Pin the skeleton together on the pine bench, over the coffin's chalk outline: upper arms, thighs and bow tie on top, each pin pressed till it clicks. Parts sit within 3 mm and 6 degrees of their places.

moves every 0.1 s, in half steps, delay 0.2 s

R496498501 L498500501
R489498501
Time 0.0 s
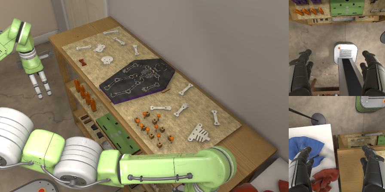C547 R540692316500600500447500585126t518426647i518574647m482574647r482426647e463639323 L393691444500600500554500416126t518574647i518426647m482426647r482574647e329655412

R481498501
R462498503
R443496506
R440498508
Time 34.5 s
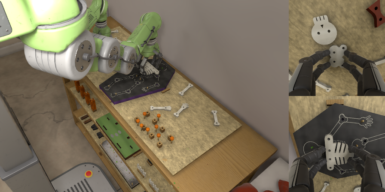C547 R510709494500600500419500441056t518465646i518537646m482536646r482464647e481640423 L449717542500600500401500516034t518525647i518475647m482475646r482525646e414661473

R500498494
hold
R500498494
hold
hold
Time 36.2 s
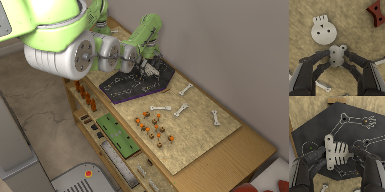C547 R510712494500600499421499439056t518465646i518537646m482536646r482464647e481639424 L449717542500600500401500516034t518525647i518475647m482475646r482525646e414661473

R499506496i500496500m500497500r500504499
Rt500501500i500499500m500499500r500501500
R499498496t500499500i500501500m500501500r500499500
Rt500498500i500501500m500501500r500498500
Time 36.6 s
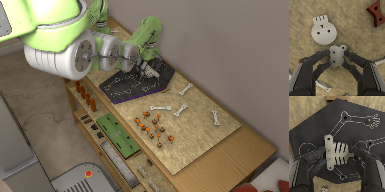C547 R510714495500600499421500439056t518465646i518537646m482537646r482464646e481638424 L449717542500600500401500516034t518525647i518475647m482475646r482525646e414661473

Rt500498500i500502500m500502500r500498500
Rt500497500i500503500m500503500r500497500
Ri500502500
Rm500501500
hold
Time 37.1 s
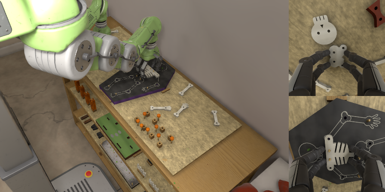C547 R510714495500600499421500439063t518461646i518540646m482540646r482461646e481638424 L449717542500600500401500516034t518525647i518475647m482475646r482525646e414661473

R499496496 L499496498t500503500i500497500m500497500r500503500
R499488496t500499500 L500490502500492500500t500508500i500492500m500491500r500509500
R502478492502502500500 L499486506500486500500t500509500i500491500m500490500r500510500
R510470478502512500500 L500488506500484500500i500493500r500507500
R521468458500524500500t500503500i500497500m500497500r500503500 L499494504500484500500
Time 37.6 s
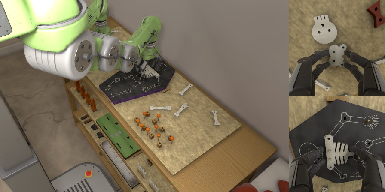C547 R510712494500600500420500440064t518460646i518540646m482540646r482460646e481639423 L449715543500600500401500511047t518532647i518469647m482468647r482532646e414661474

R536476431500542500500t500509500i500492500m500492500r500508500
R548486407500556500500t500512500i500488500m500488500r500512500 L500500498
R559498389498568500500t500512500i500488500m500488500r500512500
R562504386498572500500t500512500i500488500m500488500r500512500
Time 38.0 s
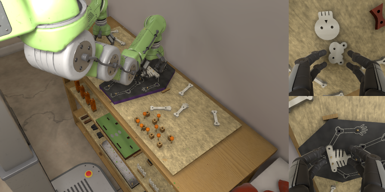C547 R519708479500600501405501469045t518470646i518531646m482531646r482469647e482650412 L449715544500600500400500504053t518534647i518465647m482465646r482535646e414660475

R562510386498572501500t500507500r500508500
R561512388500572502500t500503499i500495499m500495499r500506499
R562512386500572500500t500501500i500499500m500499500r500501500
R560514387498570500500
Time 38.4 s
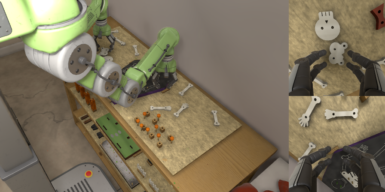C547 R530709459500600501401500514027t518479646i518522646m482522646r482478646e484658398 L449715544500600500400500504053t518534647i518465647m482465646r482535646e415660475

R555514396498564500500t500503499i500496499m500496499r500504499
R549516411498556500500t500501500i500499500m500499500r500501500
R532518438498540500500i500499500m500499500r500501500
R518516463498522500500t500502500i500497500m500497500r500503500
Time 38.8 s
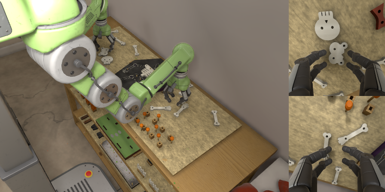C547 R543713437500600500420500560023t518480646i518520646m482520646r482480646e485663387 L449715544500600500400500504053t518534647i518465647m482465646r482535646e415660475

R506512483500508500500t500499500i500501500m500501500r500500501
R501506494500502500500t500503499i500496499m500496499r500504499
Rt500500501i500499501m500500501r500500501
Rt500502500i500497500m500497500r500504499
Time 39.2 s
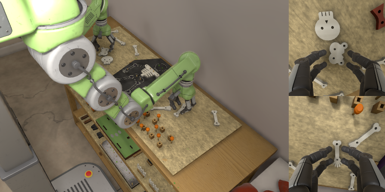C547 R544715434500600500424500565020t518482646i518518646m482518645r482482646e485663385 L449715544500600500400500504053t518534647i518465647m482465646r482535646e415660475

Rt500502500i500497500m500497500r500504499
Rt500499500i500501500m500501500r500499500
Rt500499501m500502501
hold
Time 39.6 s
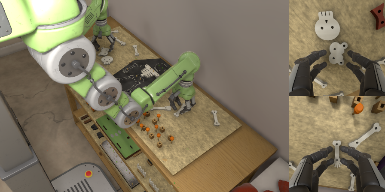C547 R544715434500600500424500565017t518483646i518516646m482517646r482485646e485663385 L449715544500600500400500504053t518534647i518465647m482465646r482535646e415660475

R498500500
hold
hold
R500498500
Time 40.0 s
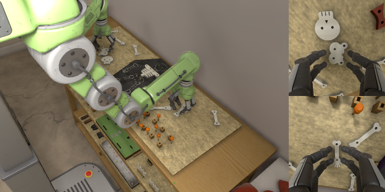C547 R544715434500600500424500565021t518482647i518519646m482519647r482482646e485663385 L449715544500600500400500504053t518534647i518465647m482465646r482535646e415660475

hold
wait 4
L499502498
L499508498
L499516498
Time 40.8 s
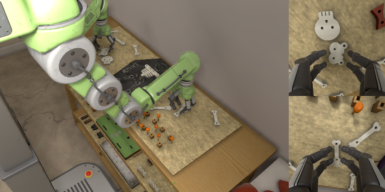C547 R544715434500600500424500565021t518482647i518519646m482519647r482482646e485663385 L449715544500600500400500504053t518534647i518465647m482465646r482535646e415660475

L499518498t500497500i500503500m500503500r500497500
L499514498t500495500i500505500m500508500r500492500
L499508498t500495500i500505500m500510500r500495500
Lt500495500i500505500m500505500r500495500
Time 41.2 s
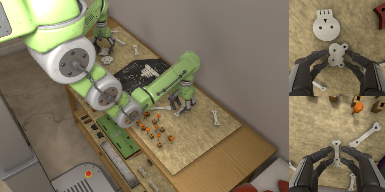C547 R544715434500600500424500565021t518482647i518519646m482519647r482482646e485663385 L449719544500600500400500504050t518533647i518467647m482466646r482533646e414661475

L499502498t500498500i500505500m500499500r500501500
Lt500500499i500505500
Lt500497499i500502499m500505499r500496499
L499502498502500500500t500495499i500504499m500507499r500494499
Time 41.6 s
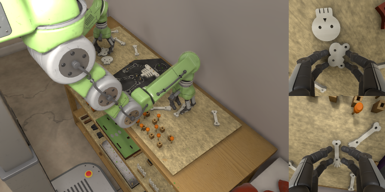C547 R544715434500600500424500565021t518482647i518519646m482519647r482482646e485663385 L449719544500600500400500504042t518529647i518471647m482470647r482530647e414661475

hold
Li500504499
hold
hold
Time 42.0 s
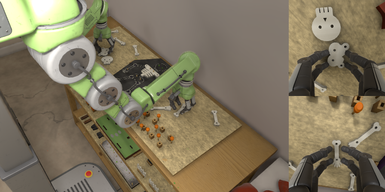C547 R544715434500600500424500565021t518482647i518519646m482519647r482482646e485663385 L449719544500600501400500504039t518527646i518473646m482471647r482529646e414661474

L499498498
L499494498
L499490498
L499488498
hold
Lt500497499i500502500m500505499r500496499
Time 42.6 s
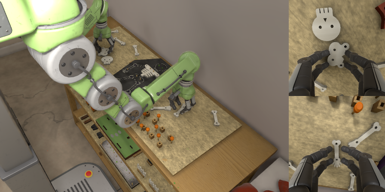C547 R544715434500600500424500565021t518482647i518519646m482519647r482482646e485663385 L449718544500600501400500504036t518527646i518475646m482473646r482527646e414661474

Li500502500m500505499
Lr500497500
Lt500498500i500501500m500504499r500498500
L499502498t500499500m500501500r500499500
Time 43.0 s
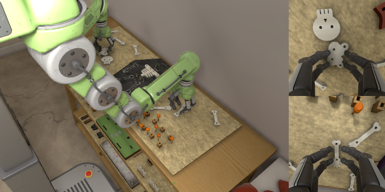C547 R544715434500600500424500565021t518482647i518519646m482519647r482482646e485663385 L449718544500600501400500504034t518526646i518476645m482473646r482526646e414661474

L499506498t500501500i500499500m500499500r500501500
L499508498t500501500i500498500m500498500
L499508498t500502500i500497500m500497500r500502500
Lt500502500i500496501m500496501r500502500
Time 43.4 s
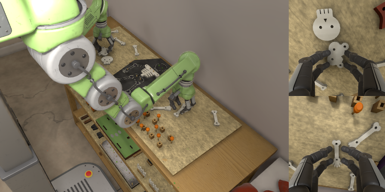C547 R544715434500600500424500565021t518482647i518519646m482519647r482482646e485663385 L449718544500600501400500504035t518527646i518476645m482473646r482527646e414661474

Lt500506500i500492501m500494501r500506500
Lt500507500i500490501m500493500r500507500
Li500493501m500495500r500505500
Lt500502500
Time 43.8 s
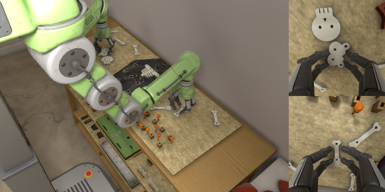C547 R544715434500600500424500565021t518482647i518519646m482519647r482482646e485663385 L449719544500600500400500504049t518533646i518468646m482467647r482533646e414661474

Lm500499500
R499492498 L499494498m500501500
R499482498 L500486498
R499462498 L500472498
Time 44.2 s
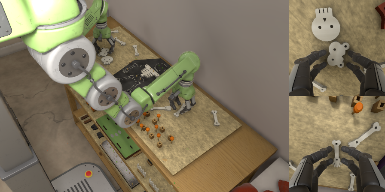C547 R544715434500600500424500565021t518482647i518519646m482519647r482482646e485663385 L449719544500600501400500504054t518535646i518465647m482464647r482535646e414661474

R499442498 L499454498
R499426498 L498438500
R499422498 L499426498
R500432498 L499424498
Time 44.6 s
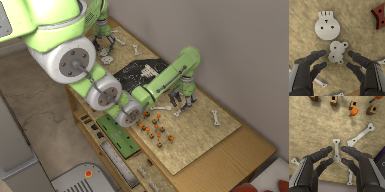C547 R544704434500600500424500565021t518482647i518519646m482519647r482482646e487662386 L449710544500600501400500504054t518535646i518465647m482465647r482535646e414660475

R502452499 L499428498
R500470498 L500440498
L500458498
L499476498
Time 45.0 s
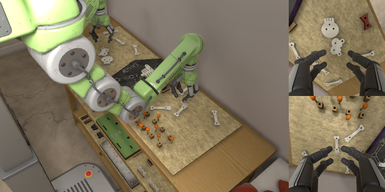C547 R544693434500600500424500565021t518482647i518519646m482519647r482482646e489659388 L449696544500600501400500504054t518535646i518465647m482465647r482535646e416656477

R499498498 L499488498
hold
hold
hold
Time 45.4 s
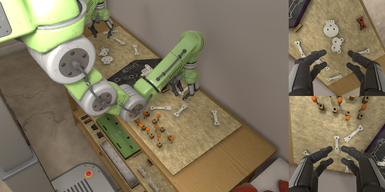C547 R544693434500600500424500565021t518482647i518519646m482519647r482482646e489658388 L449693544500600501400500504054t518535646i518465647m482465647r482535646e416655478

R499502498 L499504498
R499516498e500512500 L499516498e503518505
R499532498e500526500 L499532498e501530502
R499544498e500536500 L500542498e501538502
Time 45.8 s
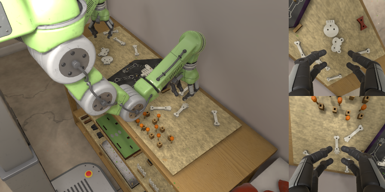C547 R544696434500600500424500565021t518482647i518519646m482519647r482482646e489659388 L449696544500600501400500504054t518535646i518465647m482465647r482535646e416656478

R500540498e500536500 L500540498e501536502
R500534498e502534500 L499534498e501534502
R499524498e501530502 L499524498e501530502
Re503522505 Le503520505
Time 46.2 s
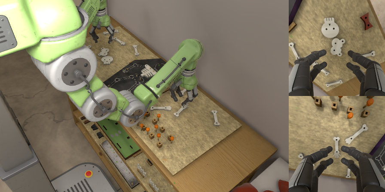C547 R544704434500600500424500565021t518482647i518519646m482519647r482482646e488667388 L449704544500600500400500504054t518535646i518465647m482465647r482535646e416664477

hold
hold
hold
hold
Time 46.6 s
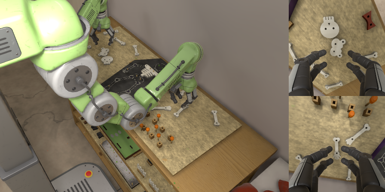C547 R544705434500600500424500565021t518482647i518519646m482519647r482482646e489670388 L449705544500600501400500504054t518535646i518465647m482465647r482535646e416666478

L509502513500486500500t500497500i500504500m500504500r500497500
L521508530500470500500t500491500i500510500m500510500r500491500
L542516560500446498500t500489501i500512500m500512500r500488501
L557526583500426498500t500489500i500512500m500512500r500489500
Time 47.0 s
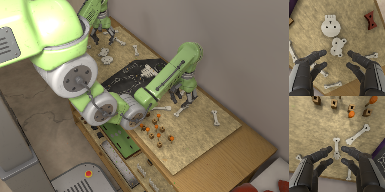C547 R544705434500600500424500565021t518482647i518519646m482519647r482482646e489670388 L452706548500600500401500489042t518529646i518471647m482471647r482530646e418665481

L563528592500416498500t500498499i500503499m500503499r500498499
L561528586500420498500t500496498i500507498m500507498r500494498
L544524563503442497500t500496500i500503500m500503500r500496500
L526518535503464497500t500498500i500504500m500504500r500497500
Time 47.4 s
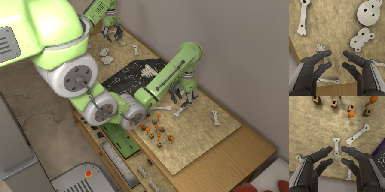C547 R544705434500600500424500565021t518482647i518519646m482519647r482482646e489670388 L463712565499600499418499443028t518523646i518479646m482479646r482523646e427654497

L509512513502484499500t500499500i500503499m500503499r500497499
L501504502502494499500t500501501i500499501m500499501r500501501
Lt500498500i500503500m500503500r500497500
L499500498t500500501i500499501m500499501r500501501
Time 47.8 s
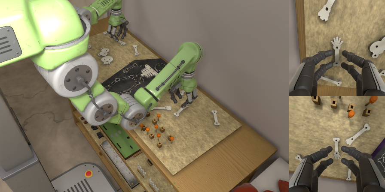C547 R544705434500600500424500565021t518482647i518519646m482519647r482482646e488670388 L466715570500600499428500430023t518520646i518482646m482482646r482520646e430647502

Lt500499500i500502500m500502500r500498500
Lt500497499i500504499m500504499r500496499
Lt500499500i500499500m500499500r500500501
L499496496r500501501
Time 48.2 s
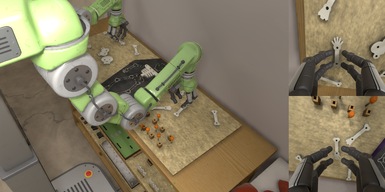C547 R544705434500600500424500565021t518482647i518519646m482519647r482482646e489670388 L466716570500600500428500430017t518518646i518485646m482485646r482517646e430647502

L500494494
hold
hold
hold
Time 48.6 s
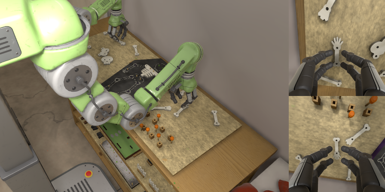C547 R544705434500600500424500565021t518482647i518519646m482519647r482482646e489670388 L467715570500600500428500430020t518519646i518482646m482482646r482518647e430648501

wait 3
L499502496
L499508496
L499514498
L499516498t500498500i500502500m500502500r500497500
L497514497t500495500i500504500m500504500r500495500
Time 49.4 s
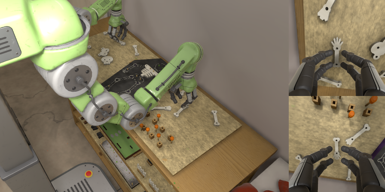C547 R544705434500600500424500565021t518482647i518519646m482519647r482482646e489670388 L467717570500600500428500430020t518519646i518482646m482482646r482518647e430647502

L499506498i500504500r500494499
Lt500495500i500504500m500504500r500494500
L499500496t500495500i500504500m500504500r500495500
Lt500499500i500501500m500501500r500499500
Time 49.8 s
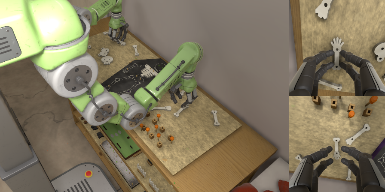C547 R544705434500600500424500565021t518482647i518519646m482519647r482482646e489670388 L466719570500600500428500430013t518514646i518485646m482485646r482514647e430647502

Lt500498499i500505498m500505498r500495498
hold
Lr500495498
hold
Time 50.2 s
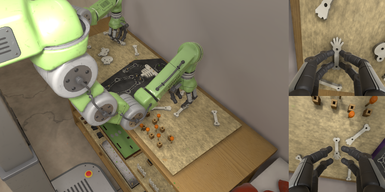C547 R544705434500600500424500565021t518482647i518519646m482519647r482482646e489670388 L466719570500600500428500430010t518513646i518487646m482486646r482513646e430647502

hold
Lt500498499
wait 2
L499496496
L499494496
L499490498
L499488498
L497490495
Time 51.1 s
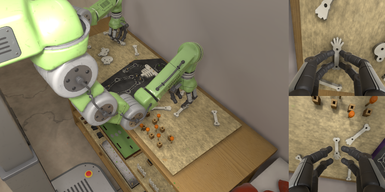C547 R544705434500600500424500565021t518482647i518519646m482519647r482482646e489670388 L467719570500600500428500430009t518513646i518487646m482486646r482513646e430647502

Lt500497499r500496499
Li500502500m500502500
hold
hold
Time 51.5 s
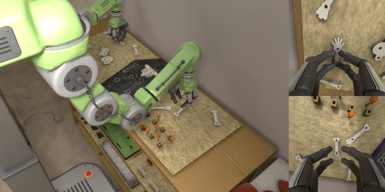C547 R544705434500600500424500565021t518482647i518519646m482519647r482482646e489670388 L466718570500600500428500430004t518510646i518490646m482490646r482509645e430648502

Lm500502499r500498499
hold
L499496496t500501500i500499500m500500499r500500499
L499494498t500506501i500494501m500495501r500506501
L499494498t500510501i500489501m500490501r500511501
Lt500510501i500489501m500489501r500512501
L499496496
hold
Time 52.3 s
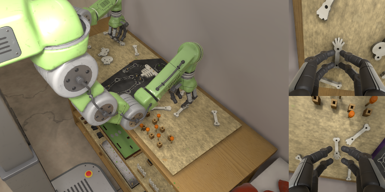C547 R544705434500600500424500565021t518482647i518519646m482519647r482482646e489670388 L466717570500600500428500430019t518518647i518483646m482483646r482516646e430648502

Li500499500
L500492494500502500500
L502488492500504500500
L504484491502506500500
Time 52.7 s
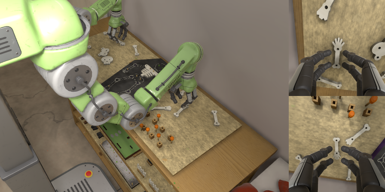C547 R544705434500600500424500565021t518482647i518519646m482519647r482482646e489670388 L466717570500600500428500430028t518522647i518478647m482478646r482522646e430648501

L505484489502506500500
L505490489500506500500
L502498490
L501502496
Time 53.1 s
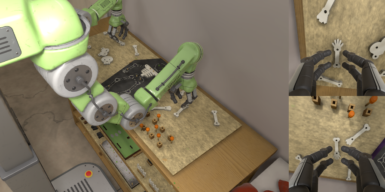C547 R544705434500600500424500565021t518482647i518519646m482519647r482482646e489670388 L467715568500600500425501433028t518522647i518478647m482478646r482522646e430649500

hold
hold
L497498495
hold
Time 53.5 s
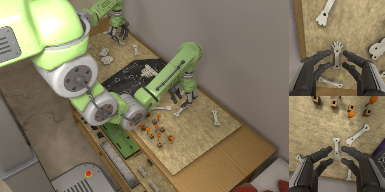C547 R544705434500600500424500565021t518482647i518519646m482519647r482482646e489670388 L468715568500600500425500434028t518522647i518478647m482478646r482522646e430649500

hold
hold
hold
hold
hold
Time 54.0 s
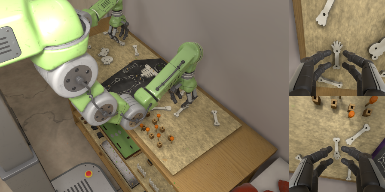C547 R544705434500600500424500565021t518482647i518519646m482519647r482482646e489670388 L468715568500600500425500434028t518522647i518478647m482478646r482522646e430649500

L499502498
L501508496
L501514496
L499516496t500497500i500503500m500502500r500498500
L499512498t500494500i500505500m500504500r500496500
L499506498i500505500m500504500r500496500
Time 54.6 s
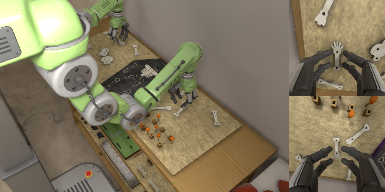C547 R544705434500600500424500565021t518482647i518519646m482519647r482482646e489670388 L468718568500600500425500434027t518521647i518479647m482478646r482522646e430649500

Lt500494500i500506500m500504500r500496500
Lt500499499i500501499m500504500r500496500
Lt500500499i500501499m500504500r500496500
Lm500504500r500496500
